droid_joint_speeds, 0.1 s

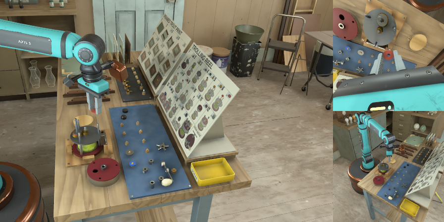R joints 42 -3 98 0 84 -57, 483 -384 144, 0 1 -100, -25 97 0, 28. Camera 113 -1252 742, 53 65 -54, 80 -60 6

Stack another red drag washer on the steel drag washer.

[0.29, -0.15, 0.08, 0.00, 0.08, -0.29, 1.00]
